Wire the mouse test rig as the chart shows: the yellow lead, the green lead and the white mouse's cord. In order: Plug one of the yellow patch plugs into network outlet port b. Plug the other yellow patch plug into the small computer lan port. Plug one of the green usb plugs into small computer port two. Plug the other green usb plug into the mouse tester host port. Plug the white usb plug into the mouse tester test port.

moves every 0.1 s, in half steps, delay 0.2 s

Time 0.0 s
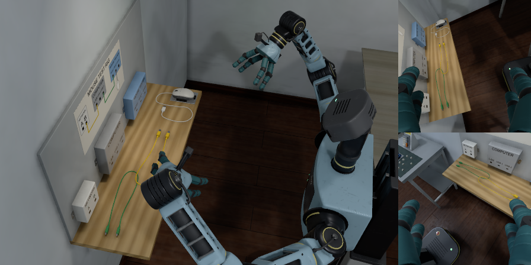C547 R543727535438567458454513588112t519434631i519566631m481566631r481434631e619752572 L488720421514568573586529457112t519566631i519434631m481434631r481566631e529736355

R502500499 L502500499
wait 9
R503492498e497492499 L503492498
R503478498e497480499 L503478498e498480501
R503460498e498462501 L503460498e498462501
R502448499e500448500 L503448501e498448501
R503446501e500446500 L503446501e500446500
R503454501e500454500 L502454499e500454500
hold
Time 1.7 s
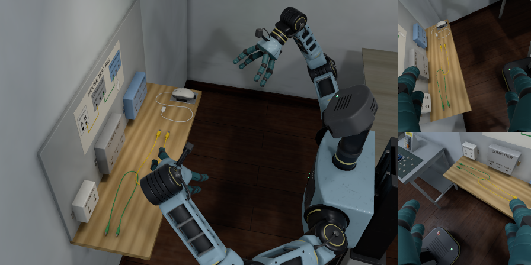C547 R543721535438567458454513588112t519434631i519566631m481566631r481434631e619745572 L489714421514567573586529457112t519566631i519434631m481434631r481566631e529729355

hold
hold
hold
hold
R503498498 L504498499 B501500501
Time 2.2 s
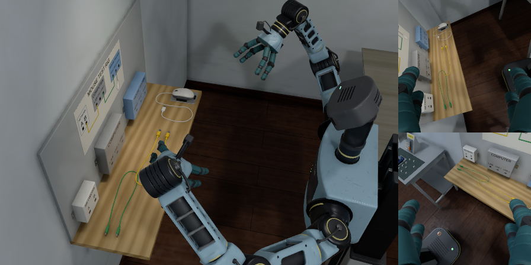C547 R543716536438567458454513588112t519434631i519566631m481566631r481434631e619742572 L488709421514567573586529457112t519566631i519434631m481434631r481566631e529726355

B506501505
B515504512
B525506520
B535508528
B543511534
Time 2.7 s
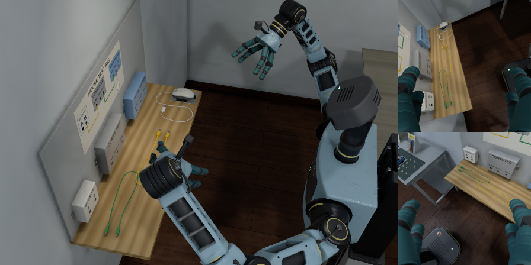C547 R540716535439566457453513587112t519434631i519566631m481566631r481434631e614742572 L487709419512568573586529459112t519566631i519434631m481434631r481566631e527726354

B548513538
B552514542
B554514544
B554514544
B552513542
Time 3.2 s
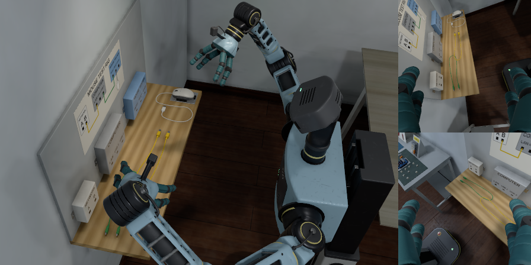C547 R503716524445567449442513580112t519434631i519566631m481566631r481434631e573742571 L466709402503568574591529470112t519566631i519434631m481434631r481566631e515726343

B548512538
B541511533
B534509527
B525506520
B515503512
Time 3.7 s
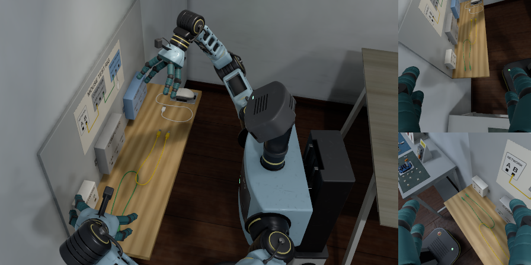C547 R462716504454567441430513570112t519434631i519566631m481566631r481434631e521742561 L444710378491567573595528485112t519566631i519434631m481434631r481566631e503726326

hold
hold
hold
hold
hold
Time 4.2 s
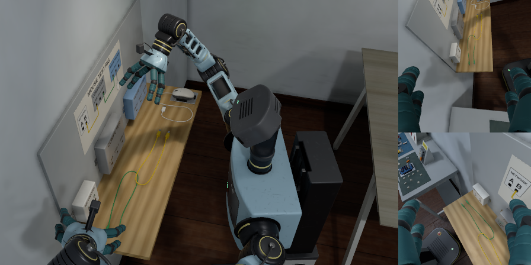C547 R456716500456567440428513568112t519434631i519566631m481566631r481434631e515742559 L442709373489567573595529488112t519566631i519434631m481434631r481566631e501726324

hold
hold
hold
hold
hold
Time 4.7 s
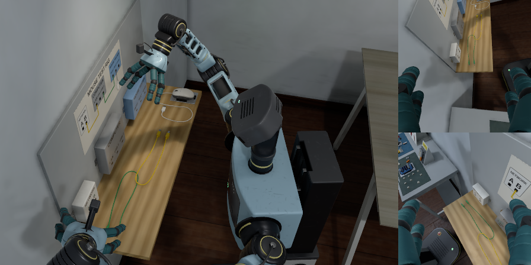C547 R455716499456567440428513568112t519434631i519566631m481566631r481434631e515742559 L441709373489568573595529488112t519566631i519434631m481434631r481566631e501726324

hold
hold
R503498498498500501500
R505494487493496500500
R506488469484492501500
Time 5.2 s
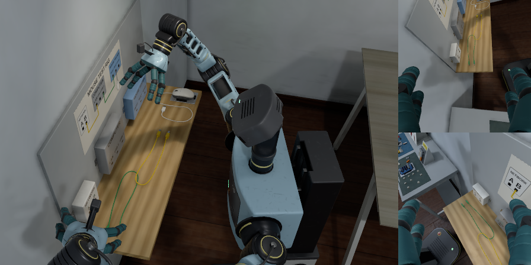C547 R455716499456567440428513568112t519434631i519566631m481566631r481434631e515742559 L441709373489568573595529488112t519566631i519434631m481434631r481566631e501726324

R506480449471488501500
R510468430457482501500e489516498
R517452415441478499500e487526495 Le497502502
R524434408426476495500
R532414412409474488500
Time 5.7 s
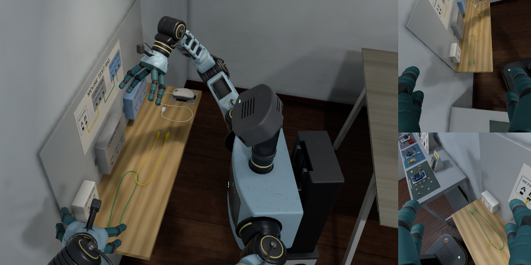C547 R456712491460556427423524560112t519434631i519566631m481566631r481434631e513744559 L441709373489568573595529488112t519566631i519434631m481434631r481566631e501726324

R535392427393474479500
R531374454379476470500e497554492
R518360495368480458500e502564492
R495358542359484445500e513570494
R467372593351490433500e521576492
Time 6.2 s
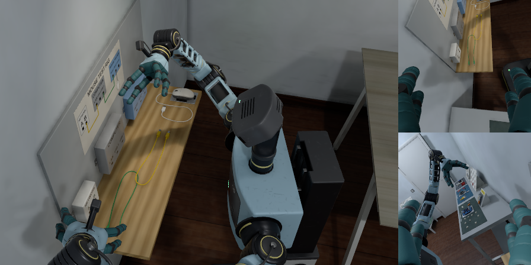C547 R462692475478501402422559518112t519434631i519566631m481566631r481434631e512753558 L441709373489568573595529488112t519566631i519434631m481434631r481566631e501726324

R432404644346498419500e529580489
R399456687346504405500e540584487
R375520716348510394500e554582487
R365594730351518384500e567574488
R372668726358524377500e579564487
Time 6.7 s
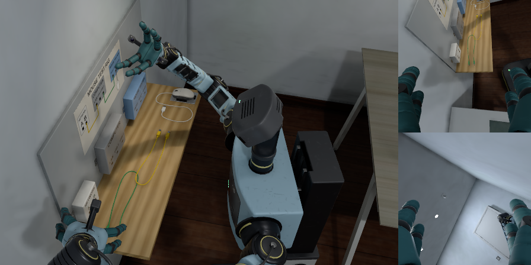C547 R454670493466434433454574451112t519434631i519566631m481566631r481434631e516764557 L441709373489567573595529488112t519566631i519434631m481434631r481566631e501726324

R395734707368530370500e587554488
R438782680376534367500e594542488
R490810653383538367500e597528489
R548818635381542371500e603516487
R604810625372550379500e606508485
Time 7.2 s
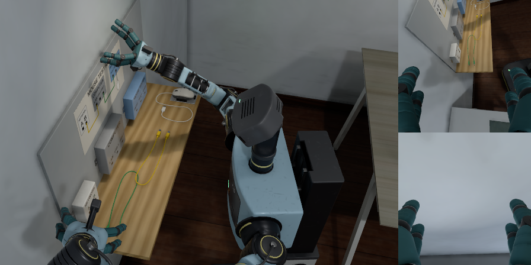C547 R428708541406466509485516402112t519434631i519566631m481566631r481434631e536778554 L441709373489567573595529488112t519566631i519434631m481434631r481566631e501726324

R658784622361566395500e610502480
R694744614357584414500e607496475
R707692597364596434500e597492471
R697642577383598450500e584488473
R676600558403592463500e569486476
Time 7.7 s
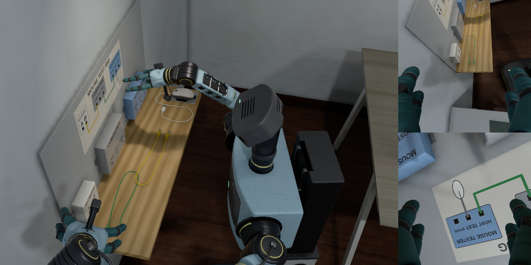C547 R448762565418549531448461424112t519434631i519566631m481566631r481434631e554781549 L441709373489567573595529488112t519566631i519434631m481434631r481566631e501726324

R648568538425580472500e554486480
R618544525444566478500e542488483
R586528516463548485500e531488488
R552516508479530490500
hold
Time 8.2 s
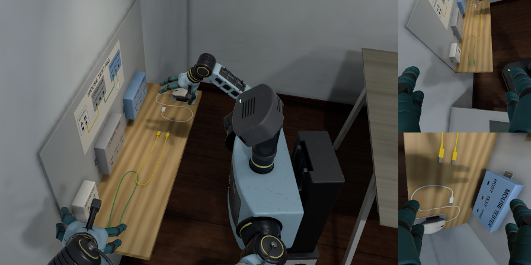C547 R481784576452585524413451498112t519434631i519566631m481566631r481434631e568780543 L441709373489567573595529488112t519566631i519434631m481434631r481566631e501726324

R513502501495506496500
hold
hold
hold
hold
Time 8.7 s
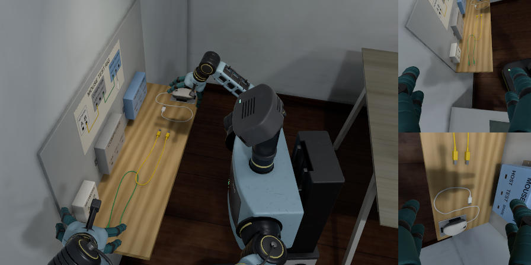C547 R488786577459589521411456514112t519434631i519566631m481566631r481434631e570779543 L441709373489568573595529488112t519566631i519434631m481434631r481566631e501726325

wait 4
R488518489t500511500i500489500m500489500r500511500
R470538482t500512500i500488500m500488500r500512500
R449564469t500511500i500489500m500489500r500511500
R438582463t500511499i500490499m500490499r500510499
R429594457t500511499i500489500m500489500r500511500
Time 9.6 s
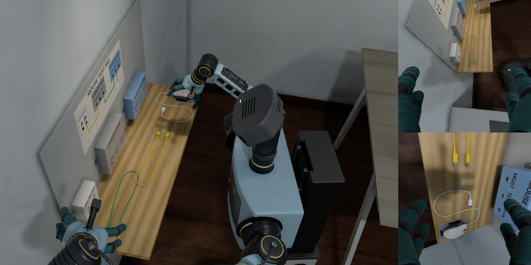C547 R485790576459589521411456514096t519444631i519557632m481557632r481443632e570779543 L441709373489568573595529488112t519566631i519434631m481434631r481566631e501726324

R425598455t500511494i500489496m500489496r500511496
R424598453t500514486i500488489m500488489r500512489
R426596454t500516483i500485484m500485484r500515484
R435584460t500513486i500485484m500485484r500515484
R448568468t500509490i500488487m500488487r500512487
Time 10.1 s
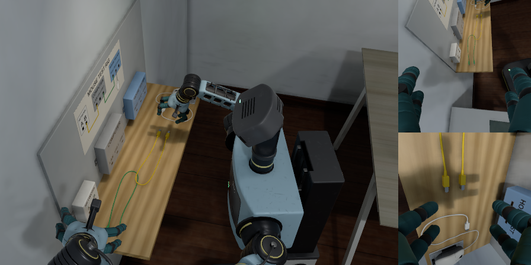C547 R471808568460589521411457514061t519463622i519540626m481540626r481460626e566781544 L441709373489568573595529488112t519566631i519434631m481434631r481566631e501726324

R467544477t500508495i500491491m500491491r500509491
Rt500508497i500492495m500492495r500508495
Rt500503499i500493498m500493498r500507498
Rt500503499i500497499m500497499r500503499
R500500500501500502500t500502499i500498498m500498498r500502498
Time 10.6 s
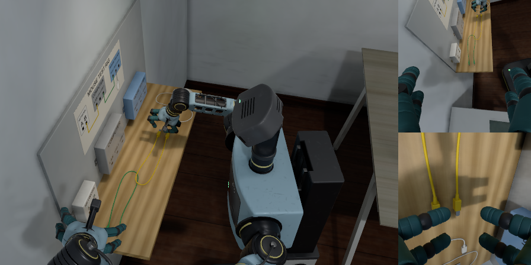C547 R462819562460589521411456514029t519479609i519524610m481524610r481476610e560782546 L441709373489568573595529488112t519566631i519434631m481434631r481566631e501726324

Rt500505498i500495497m500495497r500505497
Rt500501500i500497499m500497499r500503499
Rt500502499i500494498m500494498r500506498
R502500499t500498501i500501501m500501501r500499501
R500508500495500493500i500502502m500502502r500498502e488490514
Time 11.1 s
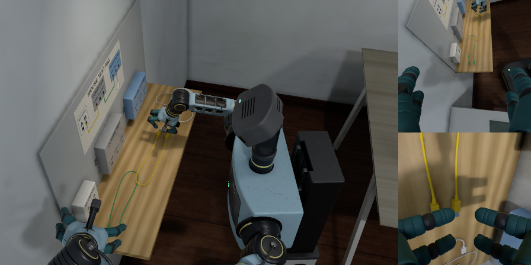C547 R462820562459589522411456514020t519482608i519518608m481518608r481482608e560782546 L441709373489568573595529488112t519566631i519434631m481434631r481566631e501726324

R496516498491502484500i500503502m500503502r500497502
R491528497489502474500
R488534496486504466500
R487540495484504463500
R488540496483504461500
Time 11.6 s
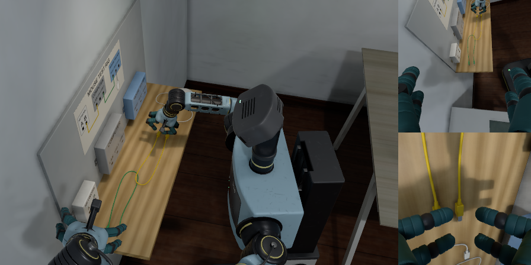C547 R461823562467593518408464516022t519481609i519519609m481519609r481481609e556780549 L441709373489568573595529488112t519566631i519434631m481434631r481566631e501726325

R488540496484504460500
R491538497485504461500
R493536500489504471500
R497534502491502480500
R499530503495502489500
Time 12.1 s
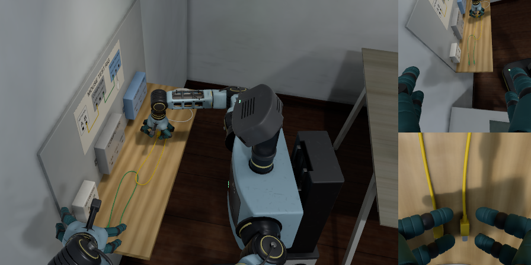C547 R458832561494600508403492521023t519481609i519519609m481520609r481481609e540774556 L441709373489568573595529488112t519566631i519434631m481434631r481566631e501726324

R501528502
hold
R502510499
hold
hold
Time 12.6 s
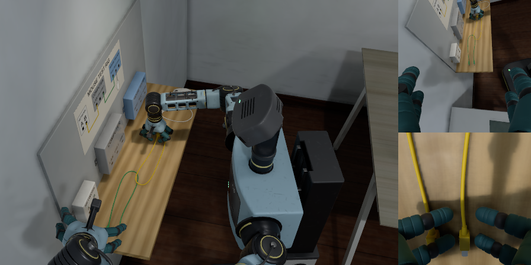C547 R458837561501600505403500523023t519481609i519519609m481520609r481481609e534773557 L441709373489568573595529488112t519566631i519434631m481434631r481566631e501726324

hold
hold
hold
hold
Rt500505500i500495500m500495500r500505500
hold
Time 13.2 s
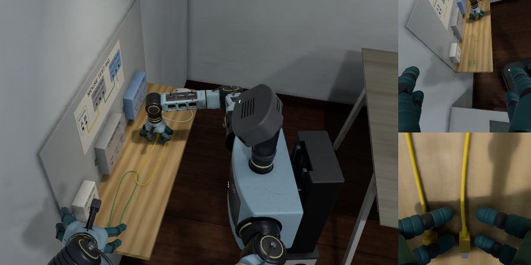C547 R458838561501600505403500523023t519481609i519519609m481520609r481481609e534773556 L441709373489568573595529488112t519566631i519434631m481434631r481566631e501726324

Rt500505500i500495500m500495500r500505500
Rt500505500i500495500m500495500r500505500
Rt500505500i500495500m500495500r500505500
Rt500505500i500495500m500495500
Rt500505500i500495500m500500499r500499500
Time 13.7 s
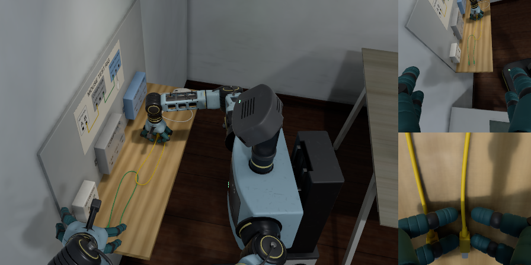C547 R458838561501600505403500523012t519486609i519514609m481514609r481486609e534773556 L441709373489568573595529488112t519566631i519434631m481434631r481566631e501726324

Rt500505500i500495500m500501499
Rt500505500i500495500
Rt500503500i500495500
Rt500505496i500492494m500492495r500507496
Rt500510491i500485487m500484489r500515490
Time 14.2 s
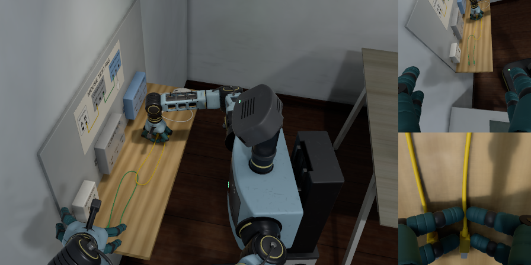C547 R458838561501600505403500523001t519492610i519509610m481514609r481486609e534773556 L441709373489568573595529488112t519566631i519434631m481434631r481566631e501726324

Rt500514486i500480479m500479482r500520483
Rm500481484
R502492499t500513488i500481482r500518484
R503480498i500482483
R504470499
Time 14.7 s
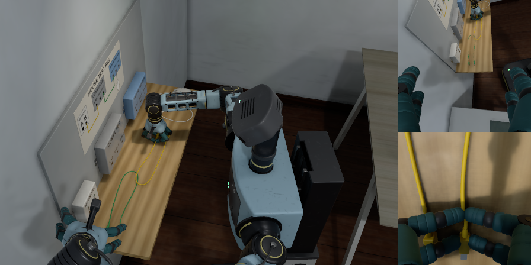C547 R458838561501600505403500523000t519494608i519507608m481511608r481489608e534773556 L441709373489568573595529488112t519566631i519434631m481434631r481566631e501726324

R506464498
R506466498t500512489
R506476498
hold
hold
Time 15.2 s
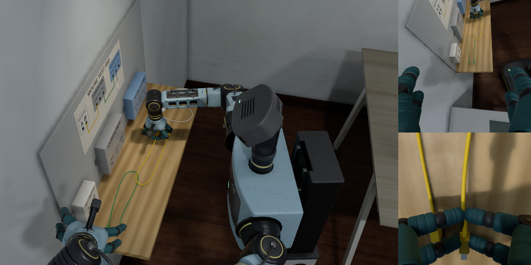C547 R459833561501600505403500523000t519494608i519507608m481511608r481489608e535772557 L441709373489568573595529488112t519566631i519434631m481434631r481566631e501726324

hold
hold
R497496482496494508500
R493492461491486516500
R488488440486478525500e529516492
R485486425482474530500
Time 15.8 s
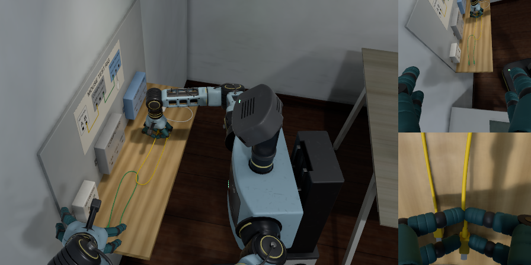C547 R459831560500600504402499522000t519494608i519507608m481511608r481489608e535771557 L441709373489568573595529488112t519566631i519434631m481434631r481566631e501726325

R482484418480472534500
R482484415478470535500
R481484413478470535500
R481486413479470536500
R481486413477470538500
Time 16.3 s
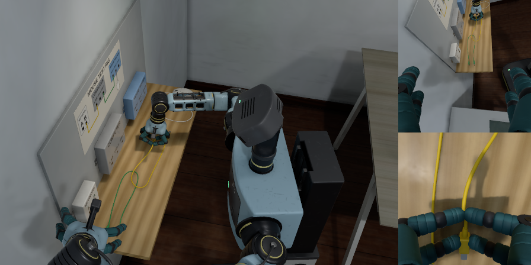C547 R454829544479597490402480505000t519494608i519507608m481511608r481489608e543778554 L441709373489568573595529488112t519566631i519434631m481434631r481566631e501726324

R483486412477468538500
R484486414476468536500
R482486415476468536500
R482486415476470536500
R481486416477470538500i500483484
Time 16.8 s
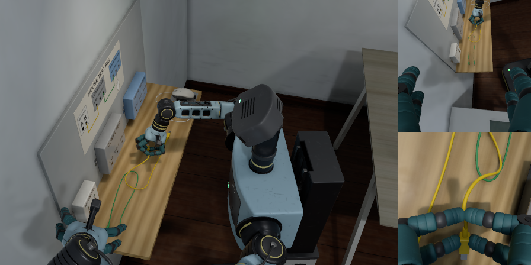C547 R450826528462588472410458491000t519494608i519506608m481511608r481489608e548783549 L441709373489568573595529488112t519566631i519434631m481434631r481566631e501726324

R481488416477470538500t500511491i500484485
R481488416479470536500
R482490415479468536500
R481488416477468538500
R481490416477468538500
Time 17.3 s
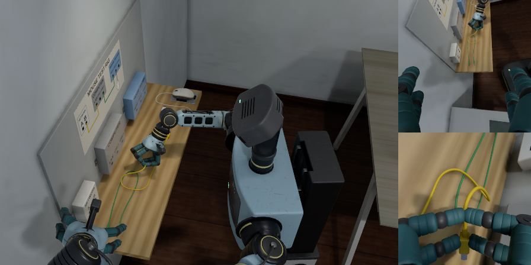C547 R446823509450570448428434480000t519495607i519505607m481511608r481489608e549791543 L441709373489568573595529488112t519566631i519434631m481434631r481566631e501726325

R481490416476470536500
R481490416476470536500
R481490416476470536500
R479490417479470536500
R479492417479470536500
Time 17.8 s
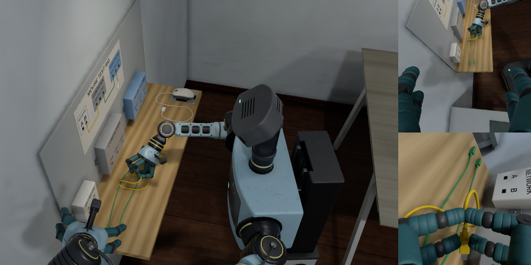C547 R442821494449550430448417479000t519495607i519505607m481511608r481489608e547797537 L441709373489568573595529488112t519566631i519434631m481434631r481566631e501726324

R479492417479468536500
R479492417479468536500
R479492417479470536500
R478492420479470536500
R478492423480472534500
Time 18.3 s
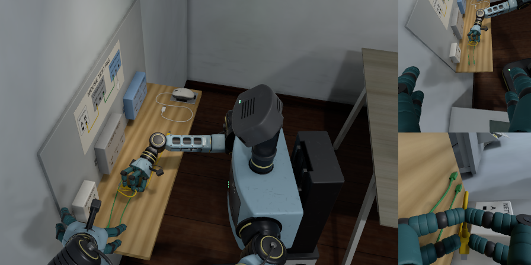C547 R437819475457524413478404484000t519495607i519505607m481511608r481489608e536806525 L441709373489568573595529488112t519566631i519434631m481434631r481566631e501726324

R478492430480474531500
R475494447486480525500
R473496468491486516500
R478496486496492508500
R488498496
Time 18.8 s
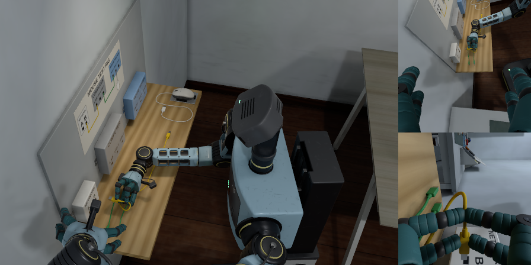C547 R432818461471504404500400495000t519495607i519505607m481511608r481489608e524808515 L441709373489568573595529488112t519566631i519434631m481434631r481566631e501726324

hold
hold
hold
hold
hold
hold
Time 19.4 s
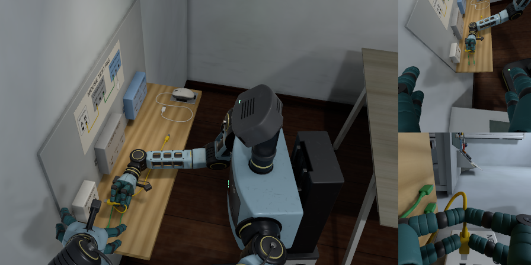C547 R430818460473503404503400497000t519495607i519505607m481511608r481489608e521808514 L441709373489567573595529488112t519566631i519434631m481434631r481566631e501726324

hold
R501498502
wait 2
R489500505
R477502509
R465502510
R464502508
R471500508
R482500505
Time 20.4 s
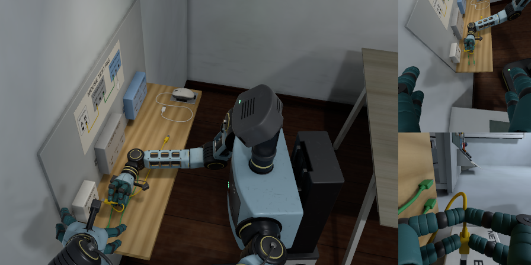C547 R426818461473502404503400497000t519495607i519505607m481511608r481489608e516807514 L441709373489567573595529488112t519566631i519434631m481434631r481566631e501726324

R490498502501500502500
R493500500
R493498497
R493498497
R493498497
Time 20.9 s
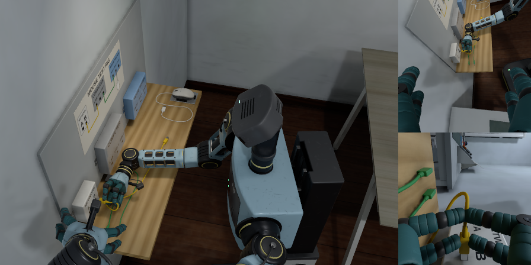C547 R423818462473503404503400497000t519495607i519505607m481511608r481489608e513806513 L441709373489567573595529488112t519566631i519434631m481434631r481566631e501726324

R494498499
R493498500
R490498502
R485498503
R480498506
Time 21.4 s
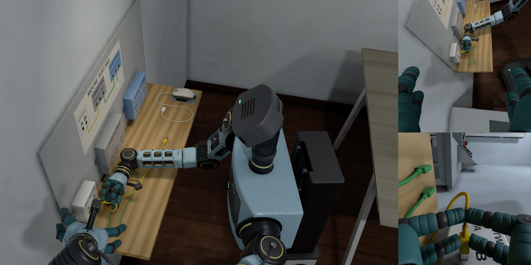C547 R421818461473503404503400496000t519495607i519505607m481511608r481489608e511805513 L442709373489567573595529488112t519566631i519434631m481434631r481566631e501726324

R479498508
R474498508
hold
hold
R485498503
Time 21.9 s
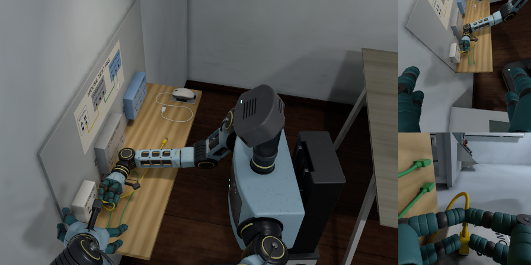C547 R419818462473503404503400496000t519495607i519505607m481511608r481489608e509804512 L442709373489567573595529488112t519566631i519434631m481434631r481566631e501726325

hold
hold
R491498501
R496498501
R502498499
R506498498
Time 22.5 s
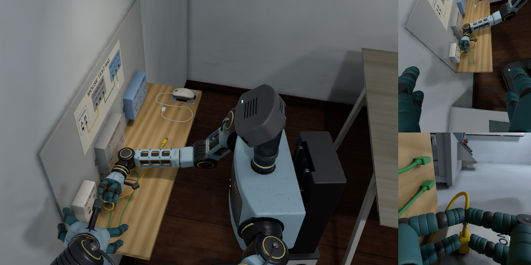C547 R419818462472503404503400496000t519495607i519505607m481511608r481489608e508804512 L442709373489567573595529488112t519566631i519434631m481434631r481566631e501726325

hold
hold
R504498499
hold
hold
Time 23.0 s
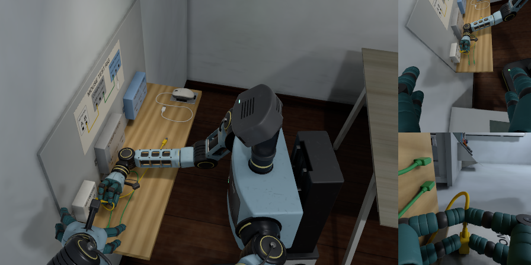C547 R419818462473503404503400496000t519495607i519505607m481511608r481489608e510805512 L441709373489567573595529488112t519566631i519434631m481434631r481566631e501726324

Rr500518485
Rt500505495i500490491m500487490r500513490
Rt500494499i500503498m500499497r500502497
Rt500488502i500513502m500507501r500493501
Rt500487502i500515502m500509501r500492501
Rt500489502i500514502m500509501r500491501
Rt500495501i500508501m500505501r500495501
Ri500502500m500501500r500499500
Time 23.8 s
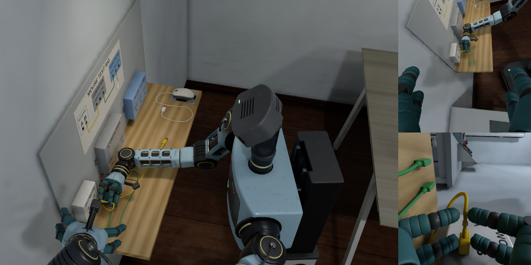C547 R419818462473503404503400496016t519483609i519516608m481517608r481483608e510805512 L441709373489567573595529488112t519566631i519434631m481434631r481566631e501726324

Rm500499500
R502498503r500501500
R505498507i500499500
R511496519504508499500
R516492530509518496500
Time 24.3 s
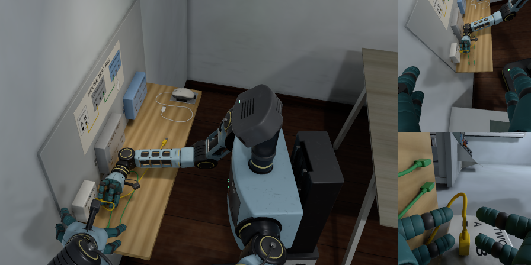C547 R419818462473503404503400496024t519480609i519520609m481520609r481480609e510805513 L441709373489567573595529488112t519566631i519434631m481434631r481566631e501726324

R520482532515528490500
R523470526516534484500
R521458517514538478500
R520452508512540475500e567496544
R520452508509540474500
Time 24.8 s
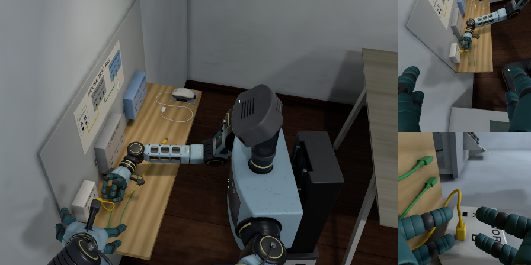C547 R422815467460513409496401488023t519480609i519520609m481520609r481480609e519806517 L441709373489567573595529488112t519566631i519434631m481434631r481566631e501726324

R525458514509540474500
R532468532509540474500
R540480550509540474500
R548492569509540474500
R552502581511540473500
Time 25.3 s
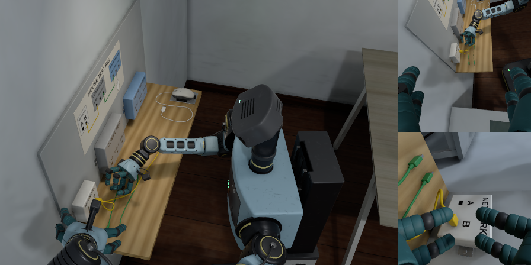C547 R426808471440529425473405484023t519480609i519520609m481520609r481481609e532805526 L441709373489567573595529488112t519566631i519434631m481434631r481566631e501726324

R554508589511540473500
R554512592511540473500
R553512594511540473500e569484501
R555514596512540472500e563486495
R555514596512542472500
